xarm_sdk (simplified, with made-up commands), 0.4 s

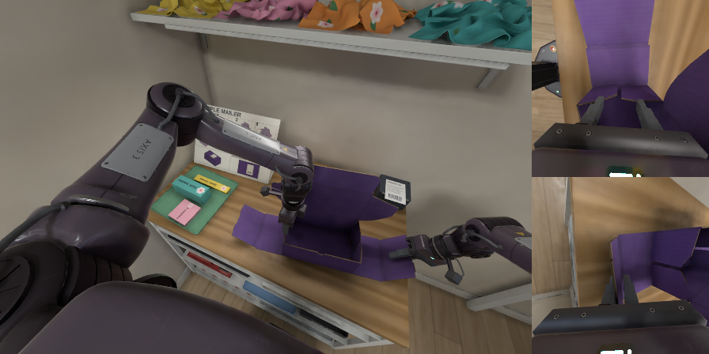R 541 -255 45, -10 52 -85, -15 83 53, 10. L 475 111 106, 0 0 -100, 100 4 0, 59. Base. Camera 127 32 724, 61 29 -74, 43 -90 0
right.set_servo_cartesian([541.1, -255.2, 45.3, 147.9, -0.4, -169.4])
right.set_gripper_position(80)
left.set_servo_cartesian([474.9, 110.6, 106.1, 179.9, -0.1, 92.4])
left.set_gripper_position(453)
base.move(0.0, 0.0, 0.0)

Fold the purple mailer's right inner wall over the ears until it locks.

right.set_servo_cartesian([541.6, -254.2, 41.3, 147.9, -0.4, -169.5])
right.set_gripper_position(63)
left.set_servo_cartesian([471.9, 111.9, 96.5, 180.2, 0.0, 92.4])
left.set_gripper_position(460)
base.move(0.1, 0.0, 0.0)
